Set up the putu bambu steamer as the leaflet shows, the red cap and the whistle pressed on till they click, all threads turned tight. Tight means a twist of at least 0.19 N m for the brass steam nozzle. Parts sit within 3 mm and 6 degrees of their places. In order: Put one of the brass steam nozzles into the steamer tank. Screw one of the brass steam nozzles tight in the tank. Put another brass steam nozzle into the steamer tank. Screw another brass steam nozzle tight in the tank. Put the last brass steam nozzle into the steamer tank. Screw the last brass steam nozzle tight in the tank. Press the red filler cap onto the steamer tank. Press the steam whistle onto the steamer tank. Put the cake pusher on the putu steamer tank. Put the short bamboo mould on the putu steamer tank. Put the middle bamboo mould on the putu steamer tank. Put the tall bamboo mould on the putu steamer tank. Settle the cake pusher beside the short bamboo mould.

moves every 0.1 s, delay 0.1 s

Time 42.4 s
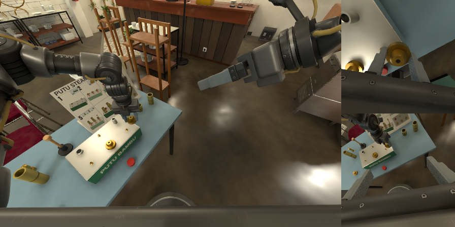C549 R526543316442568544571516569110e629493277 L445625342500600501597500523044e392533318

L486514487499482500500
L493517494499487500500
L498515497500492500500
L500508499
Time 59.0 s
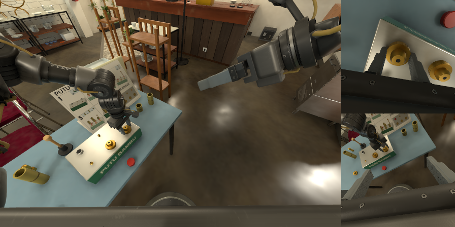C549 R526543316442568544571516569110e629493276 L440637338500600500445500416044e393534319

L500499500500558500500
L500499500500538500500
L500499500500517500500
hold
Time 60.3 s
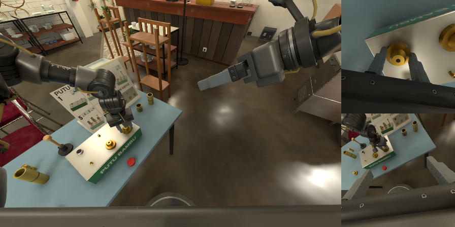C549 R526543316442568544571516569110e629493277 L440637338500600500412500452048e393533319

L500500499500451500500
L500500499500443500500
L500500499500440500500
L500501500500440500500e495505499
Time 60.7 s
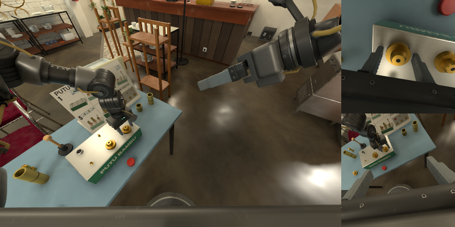C549 R526543316442568544571516569110e629493277 L440637338500600500469500405058e392535319

L500500500501440500500
L500500500500440500500
L500500499500440500500
L500500500500440500500
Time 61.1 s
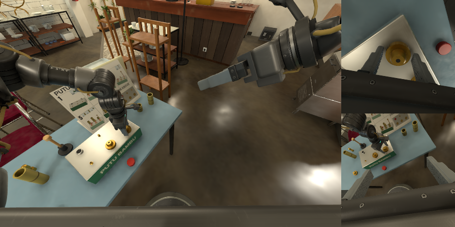C549 R526543316442568544571516569110e629493276 L440637338500600500539500408058e391538318

L500500500500441500500e499505500
L500500500500441500500
L500500500500440500500
L500500500500440500500
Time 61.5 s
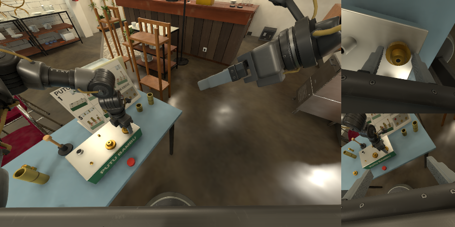C549 R526543316442568544571516569110e629493277 L440637338500600500596500473058e389541318

L500500500500440500500
L500500500500440500500e500504500
L500500500500439500500
L500500500500440500500
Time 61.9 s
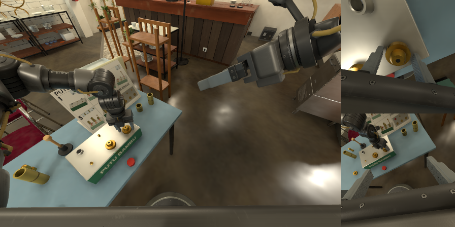C549 R526543316442568544571516569110e629493277 L440637338500600500586500551058e389543318

L500500499500440500500e500503500
L500500500500441500500e503495501
L500500500500440500500
L500500500500440500500
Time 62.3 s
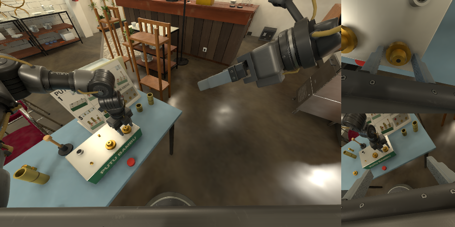C549 R526544316442568544571516569110e629493277 L440638338500600500523499597058e389543318

L500500500500440500500e500504500
L500499500500440500500e503496501
L500499500500440500500e504493501
L500499500500440500500
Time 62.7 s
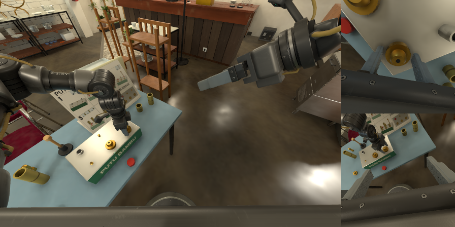C549 R526544316442568544571516569110e629493277 L440637338500600501455500589058e389543318

L500500499499443500500
L500500500500455499500
L500501500500473500460e498501500
L500501500500495500460
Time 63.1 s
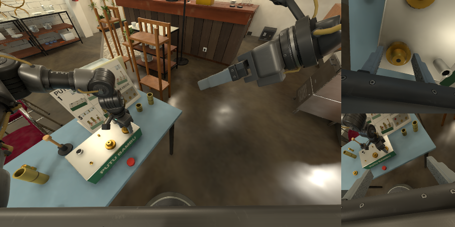C549 R526543316442568544571516569110e629493276 L440637338500600500409500541058e388544318

L500501500500513500460
L500501500500534500460
L500501499500550500490
L500501499500559500490e504493501
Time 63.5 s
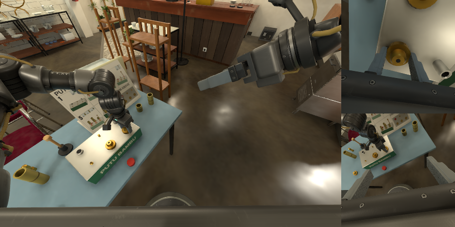C549 R526543316442568544571516569110e629493277 L440637338500600500428500569044e388544318

L500501499500560500490
L500501500500560500500
L500501500500560500500e503493501
L500501500500560500500
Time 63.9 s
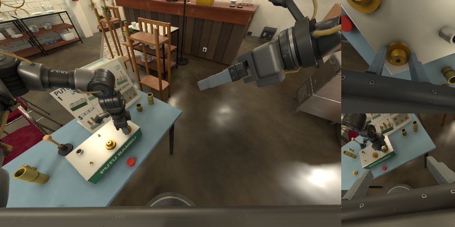C549 R526543316442568544571516569110e629493277 L440637338500600500490500599044e389540318

L500501500500560500500
L500501500500561500500
L500500500500560500500e505493501
L500500500500560500500
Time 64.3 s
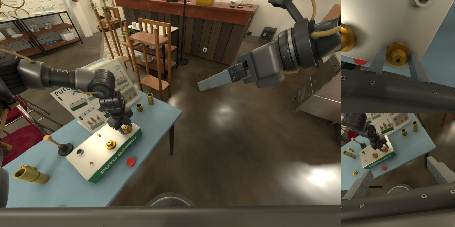C549 R526543316442568544571516569110e629493277 L440638338500600500572500569044e391538319

L500500500500560500500
L500500500500560500500e505492501
L500500500500560500500
L500500500500560500500
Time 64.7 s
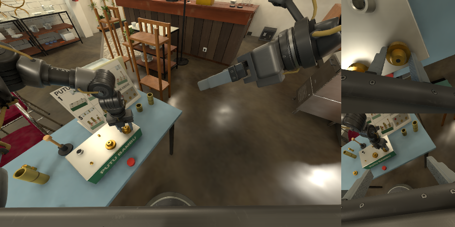C549 R526543316442568544571516569110e629493277 L440638338500600500600500506044e392535319

L500500500500560500500e503492500
L500500500500560500500e501497500
L500500500500561500500
L500500500500560500500
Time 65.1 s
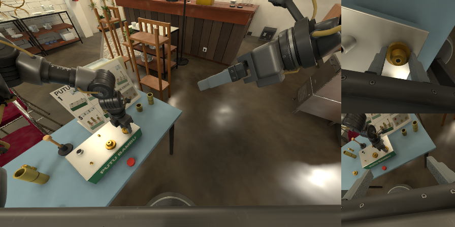C549 R526543316442568544571516569110e629493277 L440637338500600500573500432044e393534319

L500500500500558500500
L500500500500548500500
L500500500500538500500e496502499
L500500500500530500500e494508499
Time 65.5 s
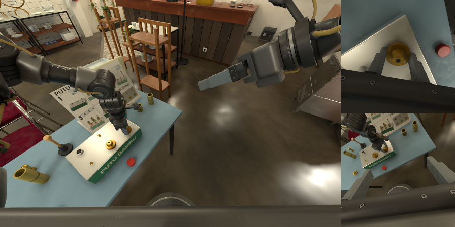C549 R526543316442568544571516569110e629493277 L440638338500600500506500400044e393533319

L500500500500528500500
L500500500500528500500
L500500500500528500500
L500500500500528500500
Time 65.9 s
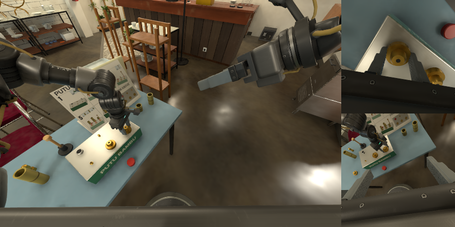C549 R526543316442568544571516569110e629493277 L440638338500600500470500405044e393534319

L500500500500527500500
L500500500500496500500
L500500500500486500490
L500500500500489500490
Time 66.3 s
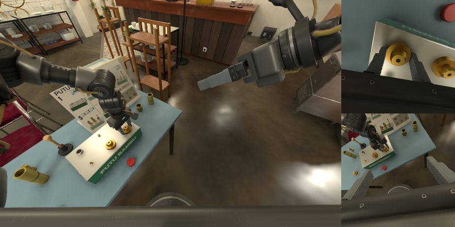C549 R526543316442568544571516569110e629493277 L440638338500600500464500407045e393534319

L500500500500500500490
L500500500500501500490
L500500500500501500490
L500500500500502500500
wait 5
L500501500
hold
hold
L500501500500503500518
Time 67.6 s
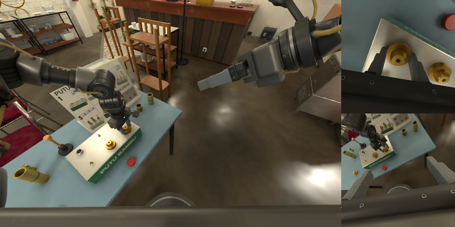C549 R526543316442568544571516569110e629493277 L440638338500600500467500406044e393534319

hold
hold
L500500500500501500500
L500498500
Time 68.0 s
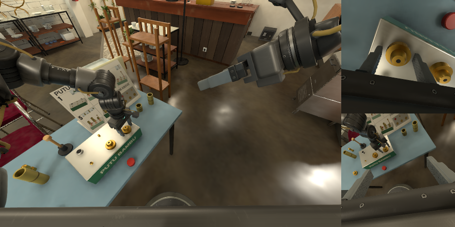C549 R526543316442568544571516569110e629493276 L440638338500600500465500406062e393535319

L500490500
L500480500
L500469500
L500464500e497472491
